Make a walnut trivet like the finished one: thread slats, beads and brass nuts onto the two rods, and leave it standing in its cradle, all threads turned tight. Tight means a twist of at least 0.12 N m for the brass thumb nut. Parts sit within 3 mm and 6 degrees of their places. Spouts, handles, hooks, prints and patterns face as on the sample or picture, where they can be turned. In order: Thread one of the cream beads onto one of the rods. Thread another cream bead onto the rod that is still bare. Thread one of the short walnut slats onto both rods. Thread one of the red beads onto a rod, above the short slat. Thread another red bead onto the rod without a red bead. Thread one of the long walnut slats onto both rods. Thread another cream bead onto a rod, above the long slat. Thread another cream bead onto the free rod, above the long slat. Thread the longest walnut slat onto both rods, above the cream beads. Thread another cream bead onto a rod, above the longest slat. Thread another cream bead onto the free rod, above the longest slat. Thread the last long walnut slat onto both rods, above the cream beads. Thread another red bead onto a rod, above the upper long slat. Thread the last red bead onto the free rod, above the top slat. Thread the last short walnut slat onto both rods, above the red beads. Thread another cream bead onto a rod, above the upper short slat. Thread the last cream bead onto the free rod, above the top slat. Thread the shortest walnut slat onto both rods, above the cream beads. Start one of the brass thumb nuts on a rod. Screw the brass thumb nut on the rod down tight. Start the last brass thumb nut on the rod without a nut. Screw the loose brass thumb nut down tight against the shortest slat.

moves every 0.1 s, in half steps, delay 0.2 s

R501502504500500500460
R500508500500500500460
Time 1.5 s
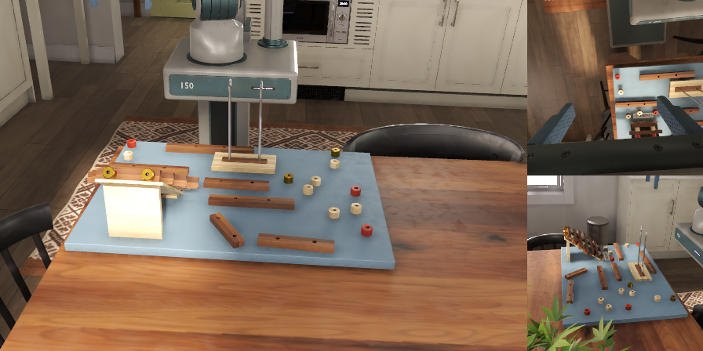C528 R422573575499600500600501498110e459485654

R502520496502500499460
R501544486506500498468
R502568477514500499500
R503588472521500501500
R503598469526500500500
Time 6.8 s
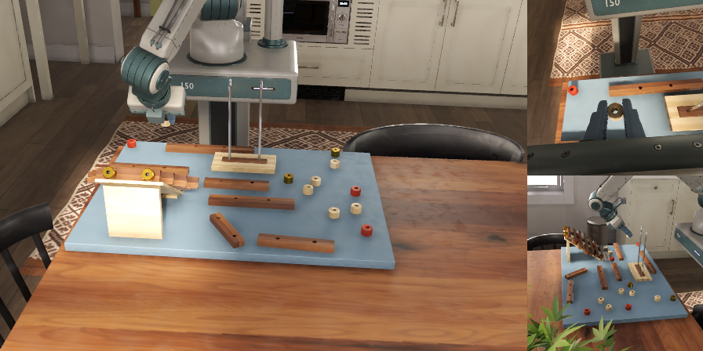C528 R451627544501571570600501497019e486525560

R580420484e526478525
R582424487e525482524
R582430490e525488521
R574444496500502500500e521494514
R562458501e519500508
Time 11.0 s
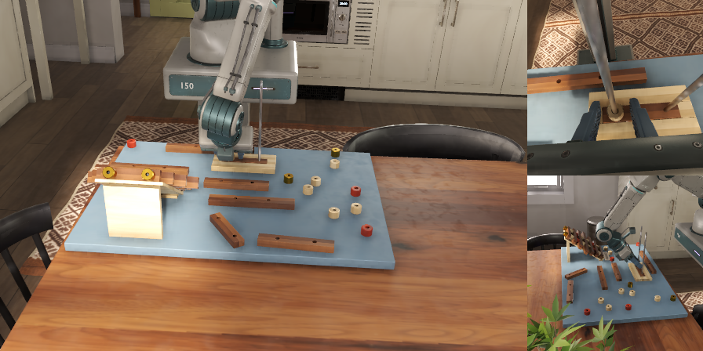C528 R485651548503571570600500496038e505537558

R500488487
R499474470
R501456450500498500500
R506448431500494500500
R515448418500490500500
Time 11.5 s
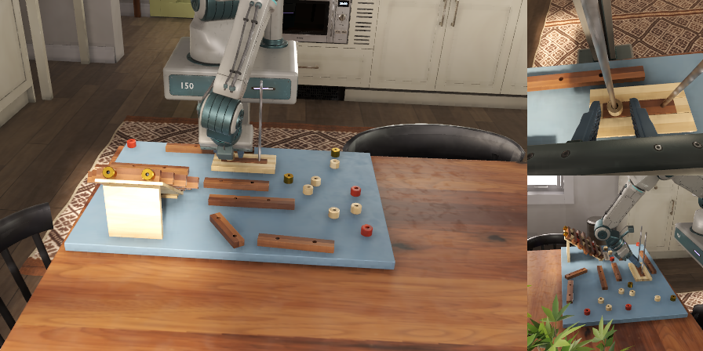C528 R485648545503571570600500496038e504536558

R532462419500486500500
R548478430500480500500
R569496454500476500500e531560485
R587512483500476500500e547558495
R600520509500476500491
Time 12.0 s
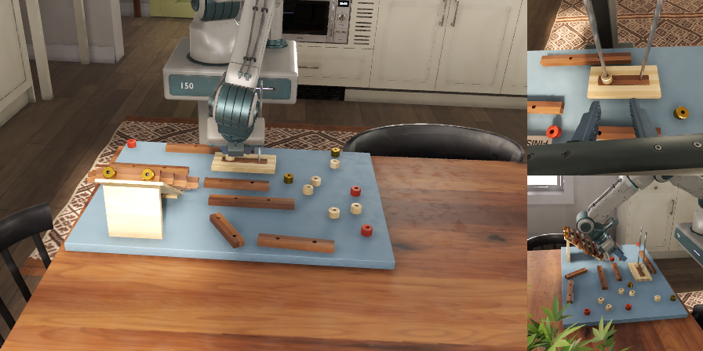C528 R491637525496571570600500507038e503540556

R603522522499480498500
R601520526499484498500
R597520521500488500500
R588520516500490500500
R573518507500492500500
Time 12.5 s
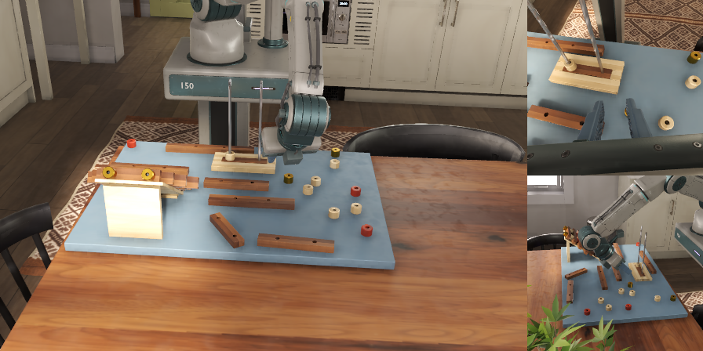C528 R515641526483571568597499525029e517546560

R552514501499494498500
R533512499
R516508500500498500500
hold
hold
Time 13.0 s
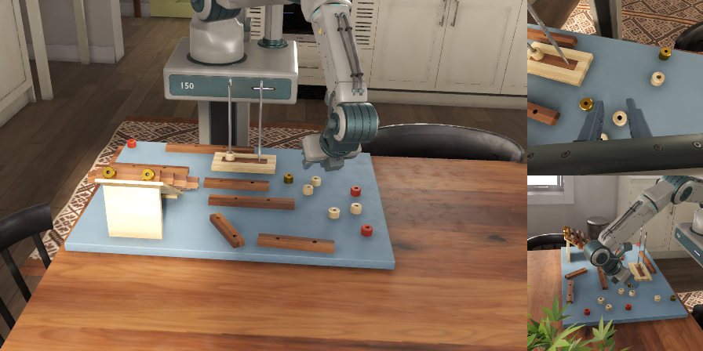C528 R532645527478571567595499532029e524553562

hold
hold
hold
R500510503
R500522503
R500534503
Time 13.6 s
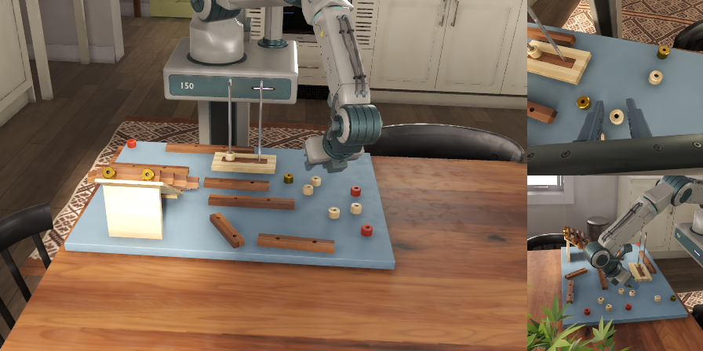C528 R533645527478571567595499532029e524554562

R500538503
R498534504
R498524504500500497500
R498512504
hold
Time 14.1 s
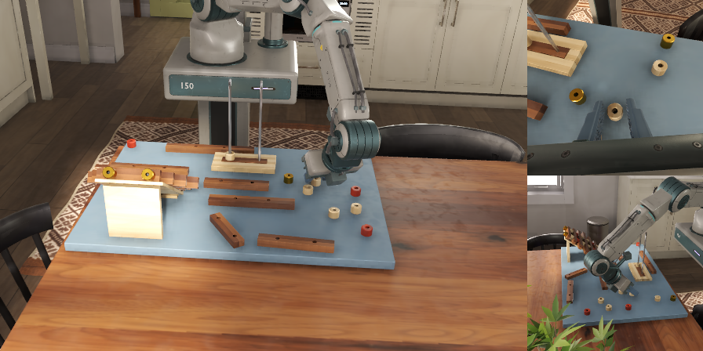C528 R533653527478571567595499532029e524560560

R500500503498500501500
R500500503498500501471
hold
hold
hold
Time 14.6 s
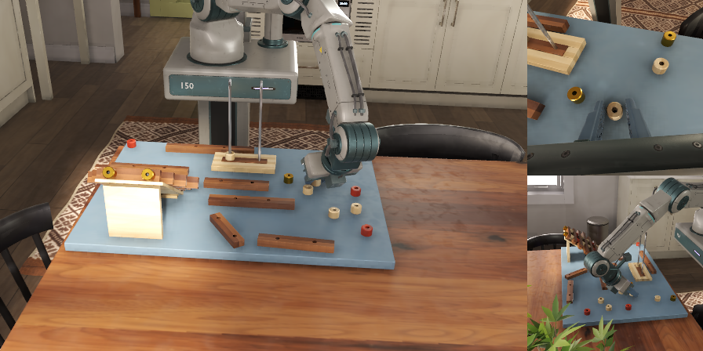C528 R533654527478571567595499532019e524561560

R498494504e499522493
R495482507500498500500
R487464513500492500500
R475442520500486500500
R463426528500478500500
R455416534500470500500
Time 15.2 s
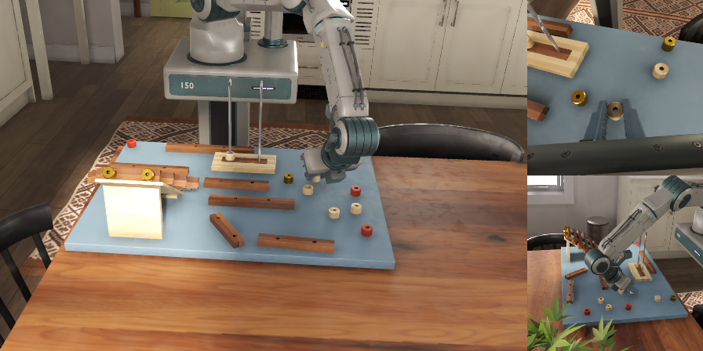C528 R532650528477571566594499534019e525557562

R452410536500464500500
R453406534500462500500
R453406531501464502500e497430547
R455406527500464503500
R459406526500464503500
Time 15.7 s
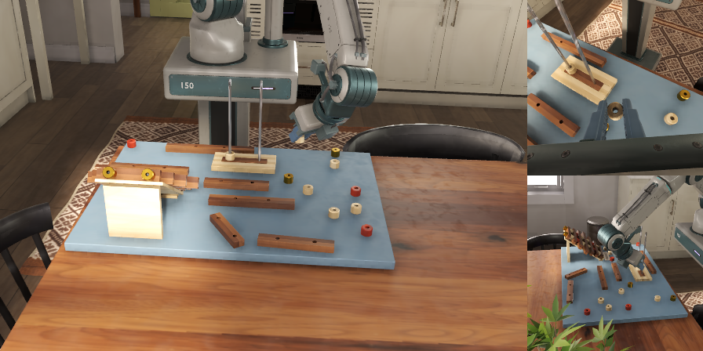C528 R521629535461572558582498557019e525534573

R461408524500466500500
R462420520500470500500
R466436518501476502500
R476456515501482502500
R483472511501488502500
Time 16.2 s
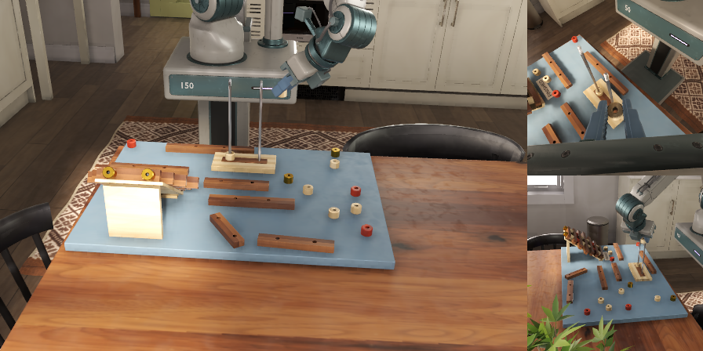C528 R511606540446572544562499579019e520514588

R491486508
R494496505500496500500
R498500504
hold
hold
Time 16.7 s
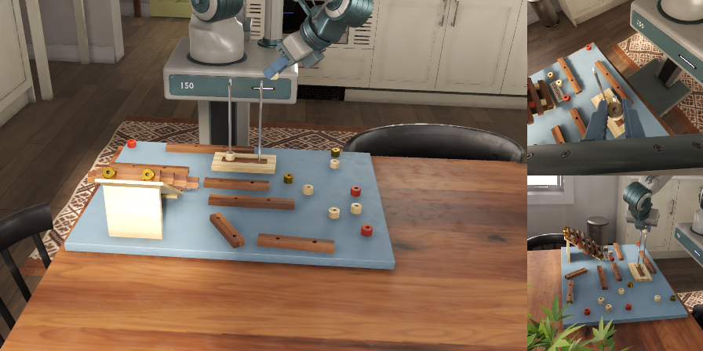C528 R507599542441571538554499584019e517508593

hold
hold
R500502503
hold
hold
R500502503
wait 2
R489502509
R479502515
R471504521
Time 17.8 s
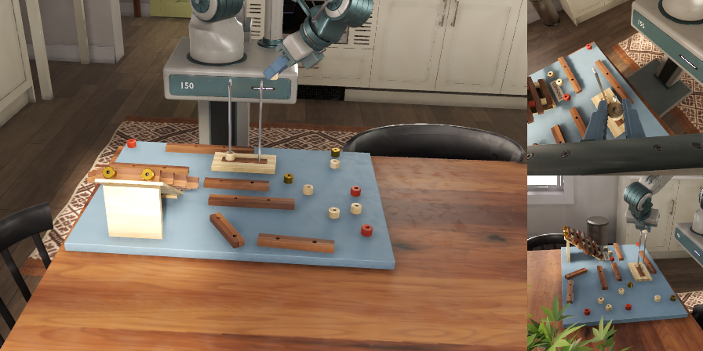C528 R507599542441571538553499585019e517508593

R471504521
R480508516
R489512509
R498516504e518522480
R500518503
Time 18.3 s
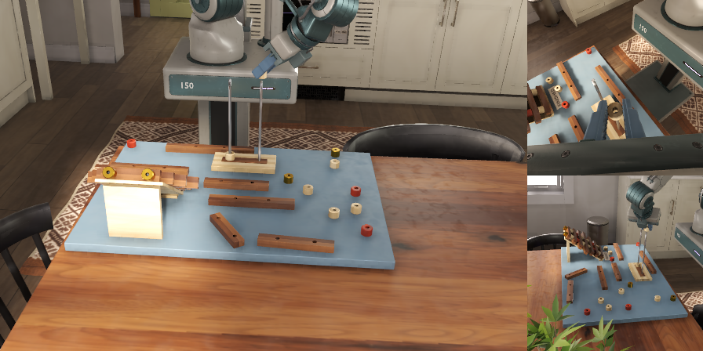C528 R501600546441571538553499585019e514505595

R500522503498500501500
R500530503
R500546503
R500564503
R500584503
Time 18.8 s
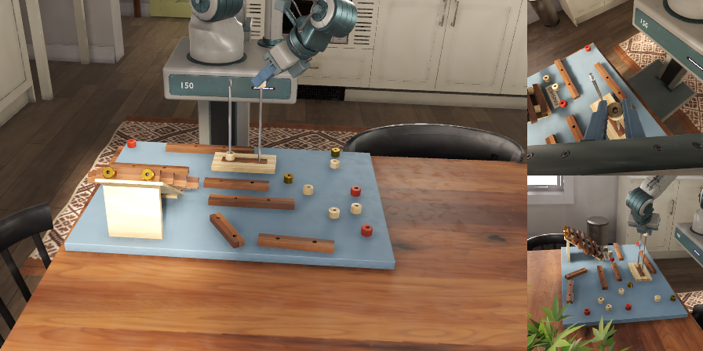C528 R501606546441571538554500584019e517507594

R501598502
R500604503
R498604501
R500600503e529578450
R501592502e526576456
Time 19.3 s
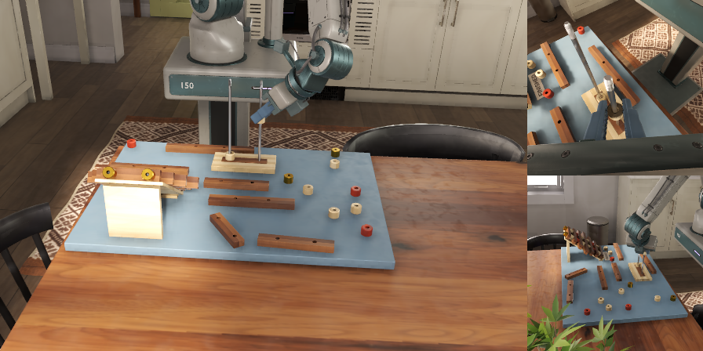C528 R501629546440571538554500584019e524518585

R500576503e518566462
R498558501e510554468
R498538501
R501524502
R501512504
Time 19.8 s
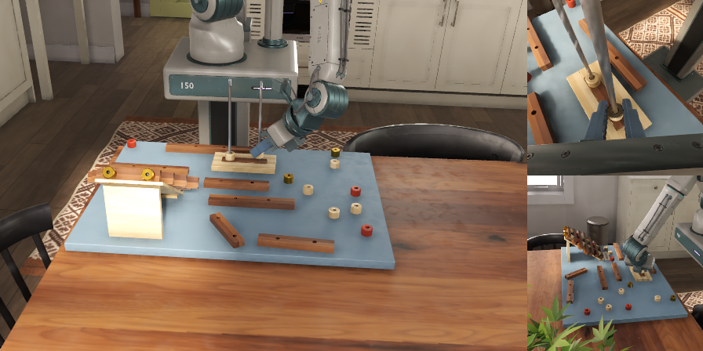C528 R500648546441571538554499584019e530533578

hold
hold
R500508503502500499519
hold
hold
hold
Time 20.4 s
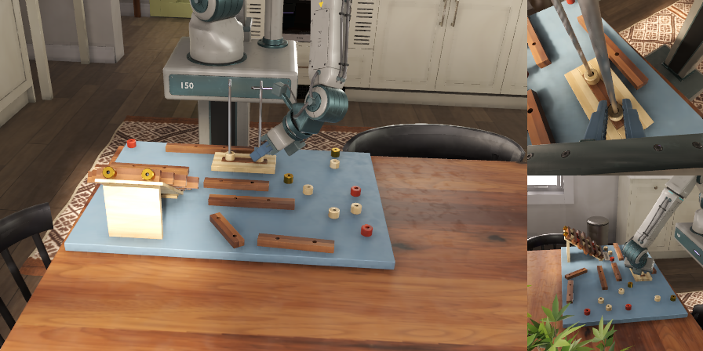C528 R500650546441571538554500584021e530535577

R506496501
R516490495498498501500
R527482483498488501500
R537476470500476500500
R526474453500468500500
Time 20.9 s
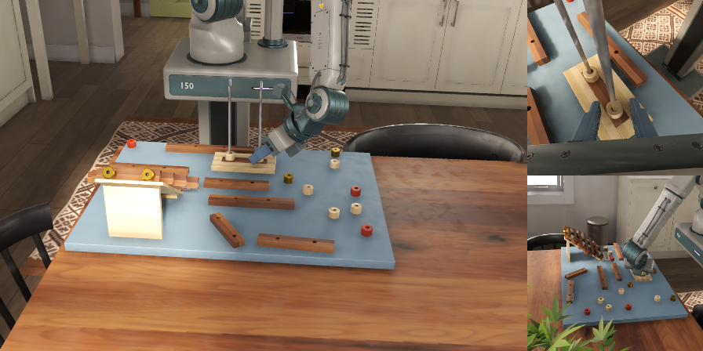C528 R502650545441571538553499585038e530535577

R501474438500464500500
R473478426500462500500
R454484424500460500500
R453496433500464500500
R463508448500470500500
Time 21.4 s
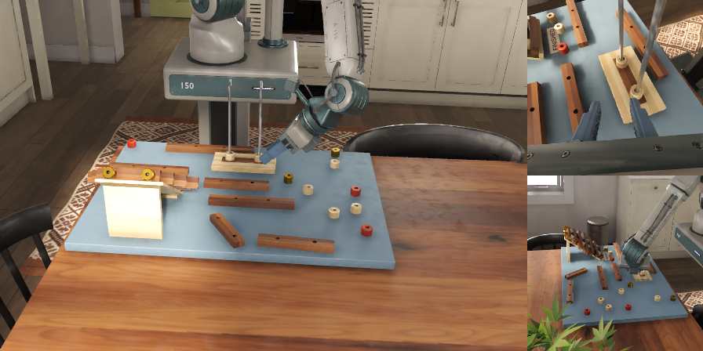C528 R505643532433571521529499596038e531534579

R477516465497478500500
R490514482497486500500
R496510495498492501500
hold
R500502503
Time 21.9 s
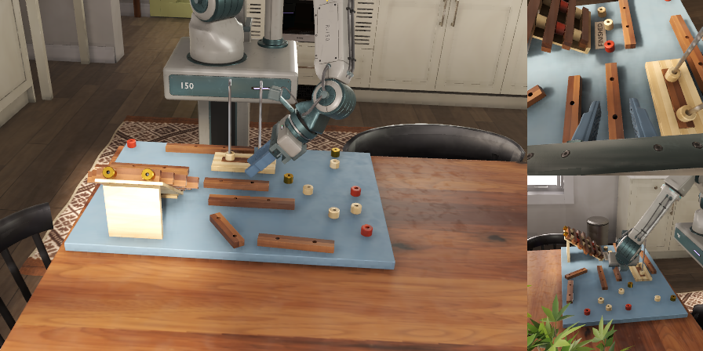C528 R497645519430571504506500600038e530534576

hold
hold
R500512503
R498522501500502500500e505532483
R498534501
R500538500
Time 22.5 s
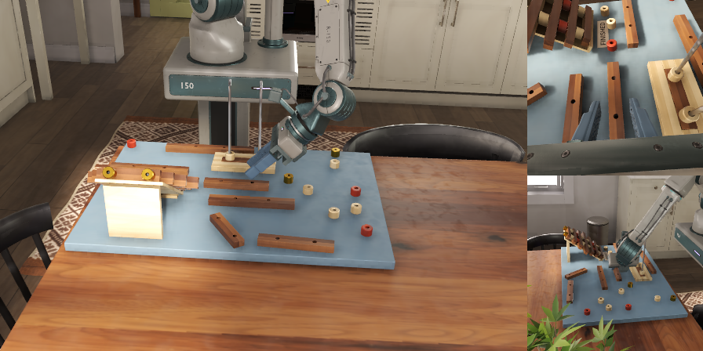C528 R497646519429571503504500600038e530535576

R500534503
R500524503
R500512503
hold
hold
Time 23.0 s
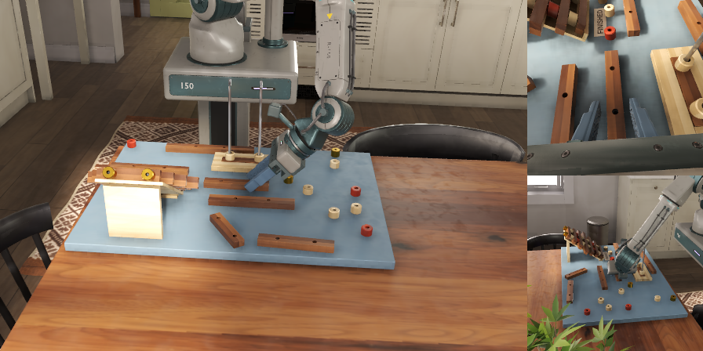C528 R497653519429571504505499600038e532542574

R500500503500500500462
hold
hold
hold
R500498503
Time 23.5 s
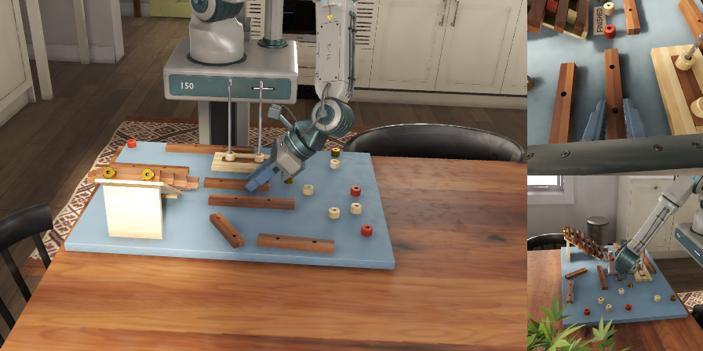C528 R497654519429571504505499600021e532542574

R501486504
R503470510
R509442524
R516418536
R521402542
R523396543
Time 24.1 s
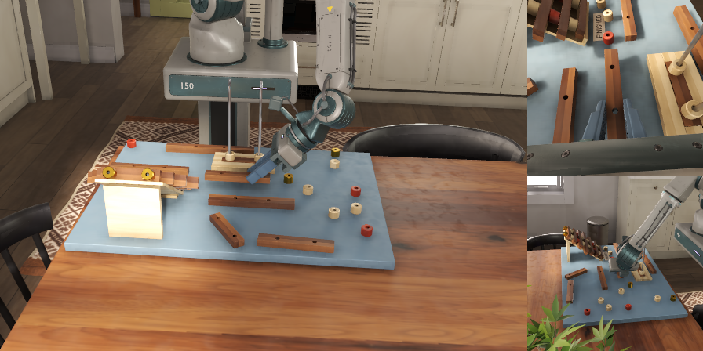C528 R498648521429571504505499600021e532537577

R521394542
R521392542e480438548
R521394542e478444549
R522398539
R518412532
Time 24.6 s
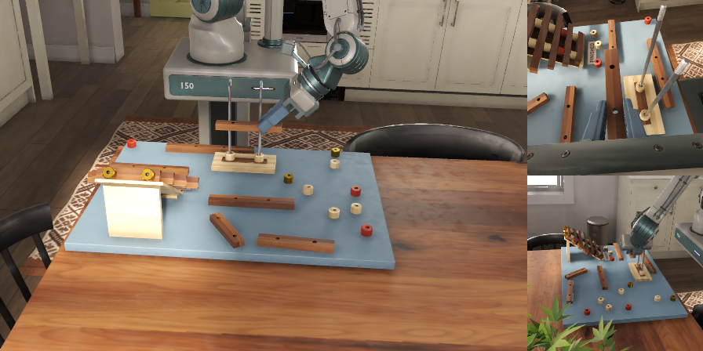C528 R503621531430571504505500600021e527516592

R513430525
R509454521501498502500
R507472515
R504486507
hold
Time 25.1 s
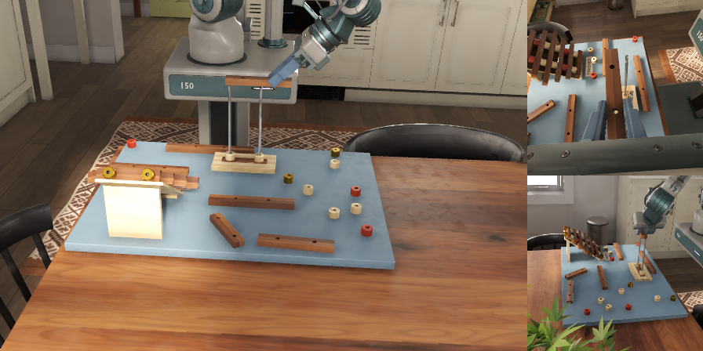C528 R508601538429571504505499600021e520504603

hold
hold
R489502512
R478502521
R467502529
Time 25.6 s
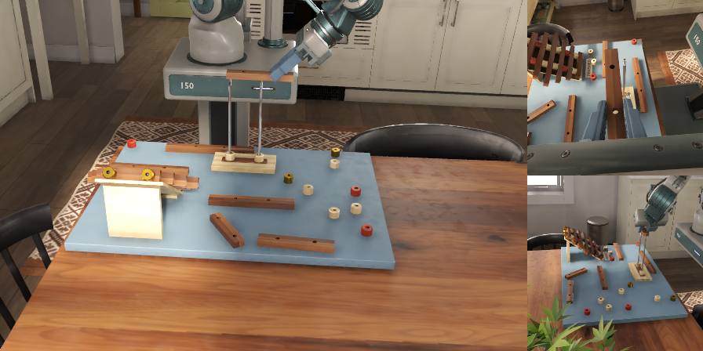C528 R508599539429570504504499600021e519503604

R464504532
R472506526
R484510515
R494512508
R498514504
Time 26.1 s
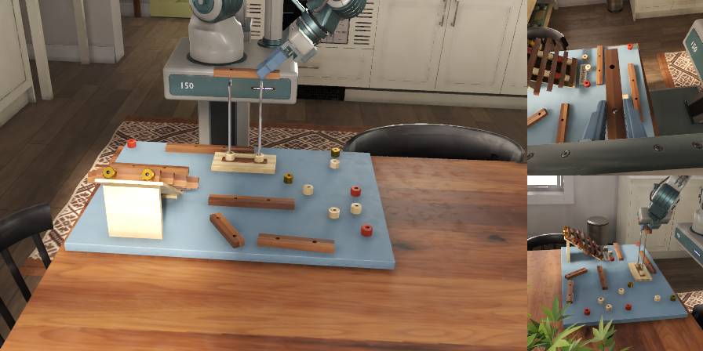C528 R501600545429571504504499600021e515500607

R500514503
R500512503
hold
R500502503
hold
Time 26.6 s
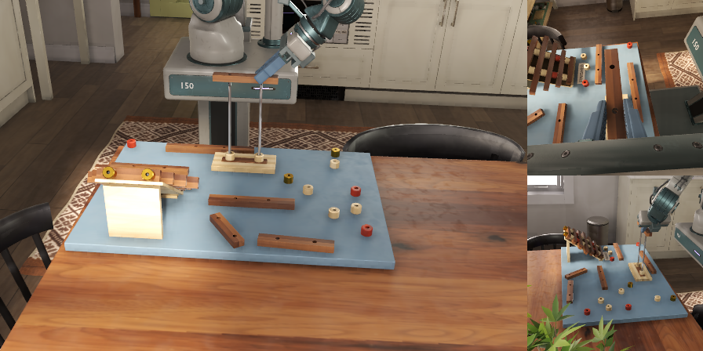C528 R500603545429570504504499600021e516501606

hold
R500516503
R500534503
R501562502e540540467
R501586502
R500602503
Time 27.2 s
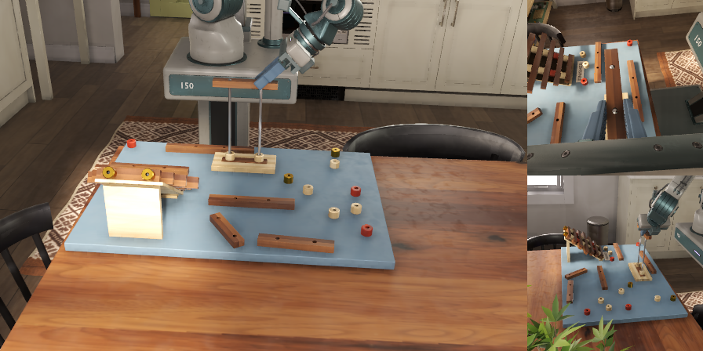C528 R500607545429570504504499600021e517502605

R500608503
R500608503
R501602502
R500586503
R500568503
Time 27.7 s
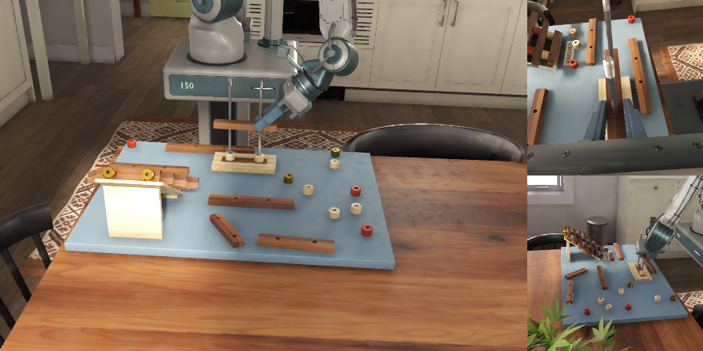C528 R500633545429570504505499600021e530516595

R500544503
R501528502
R500514503
Re505514491
hold
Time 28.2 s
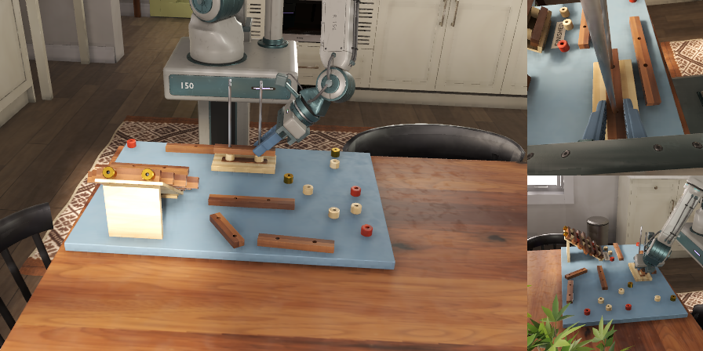C528 R500646545429570504504499600021e535527589

hold
hold
R500502503500500500517
hold
hold
R498500501
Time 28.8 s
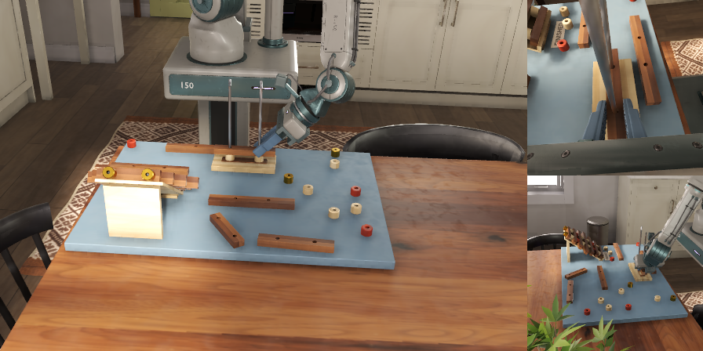C528 R500646545429570504504499600023e536528590

R503496500
R511488501
R528472500
R546456499
R563444495
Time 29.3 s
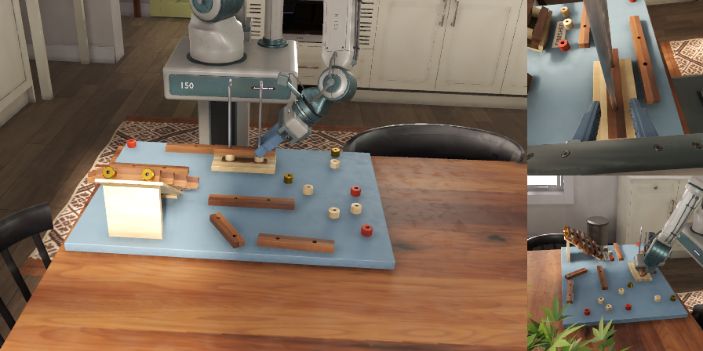C528 R502645545429570504504499600038e536527590

R575440490
R582450480500502500500
R584468470500506500500
R581494457500506500500
R578518447500506500500
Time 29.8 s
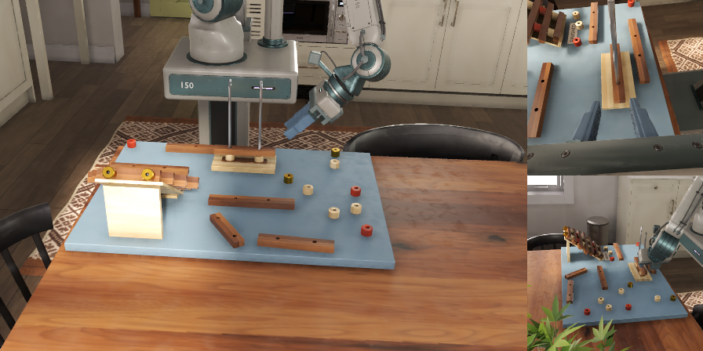C528 R519632542429571504505499600038e535522595

R574536439500508500500
R570544437500508500500
R566546438500508500500
R564542442499508498500
R555536447497508500500
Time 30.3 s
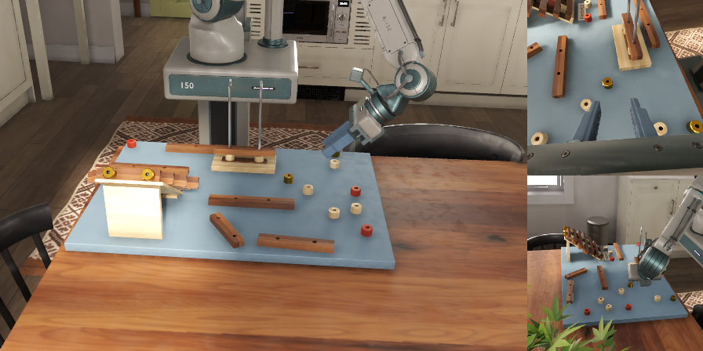C528 R539637527429570509512499599038e541539585

R547526456497508500500
R534520472500508500500
R519514485
R505510496500502500500
hold
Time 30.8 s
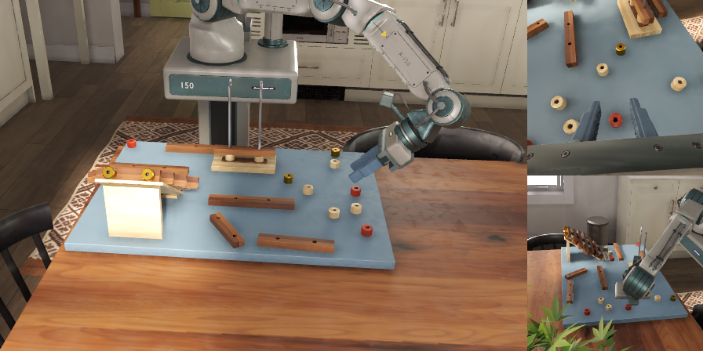C528 R552644516430570514519499598038e541566574

hold
hold
hold
R497510505
R497522505
R495534507
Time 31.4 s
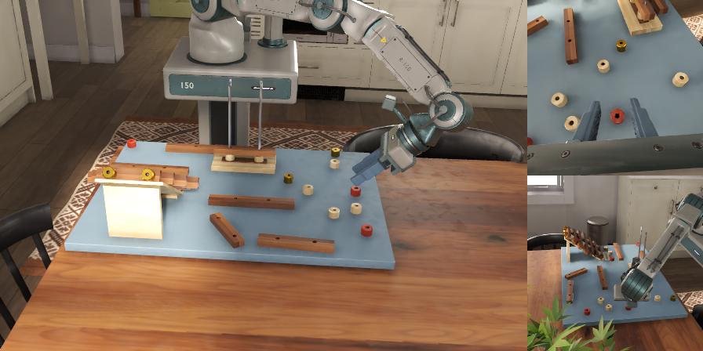C528 R552645516430570514519499598038e541570573

R495538507
R497532505
R497522505
R497512505
hold
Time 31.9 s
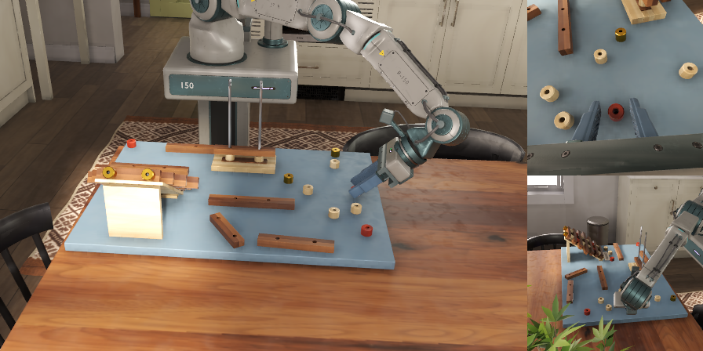C528 R552653516430570515519499598038e541575572

hold
R497500505500500500462
hold
hold
hold
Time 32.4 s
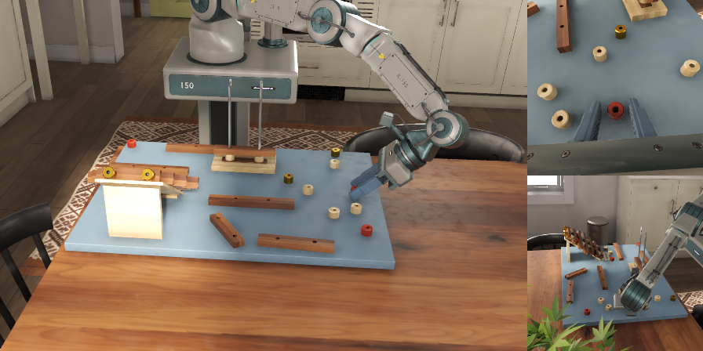C528 R552654516430570515519499598022e541577572

R495498507
R488490507500504500500
R479478509499510498500
R460466512499520498500
R444460520500530500500
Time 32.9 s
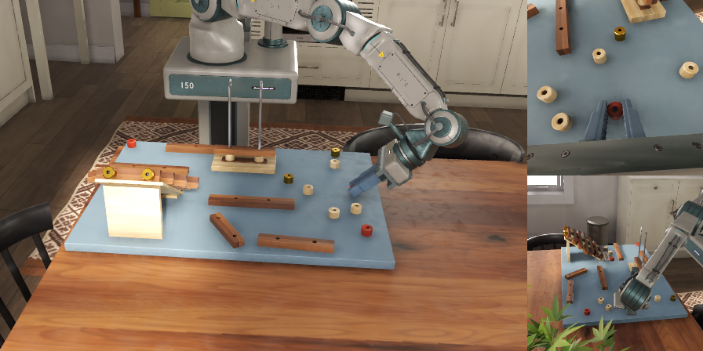C528 R551653516431570516521499598019e541576572

R431454526500536500500e469440481
R424450531500538500500e466434484
R425444535500540500500e461432488
R425442538500540500500
R426436540500540500500
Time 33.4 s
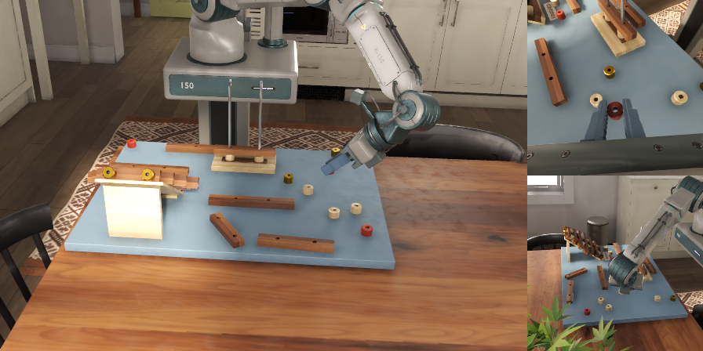C528 R536642521438571534547499588019e536557571

R428432541501540502500
R426428540501540502500
R426426540501540502500
R425422535500540500500
R426422532500540500500
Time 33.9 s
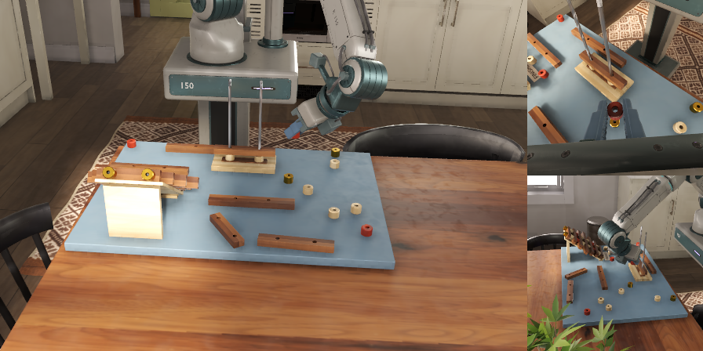C528 R517625530453571553574499567019e525535572

R423424526500540500500
R422430522501540502500e449466498
R426440520501538502500
R430452516501536502500
R440466518500532500500
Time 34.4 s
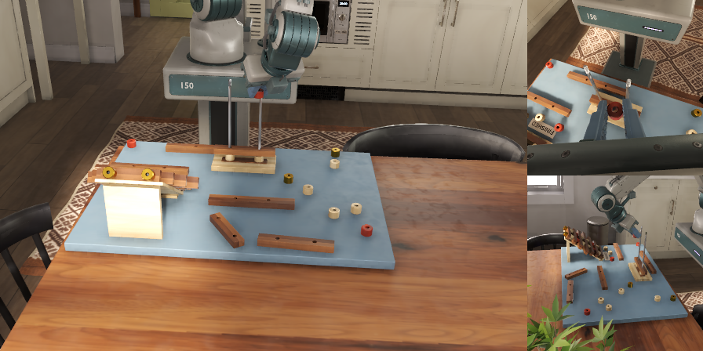C528 R498606536474571566593499537019e510517575

R453480518500526500500
R471490518500518500500
R483498514498510501500
R492500509498504501500
hold
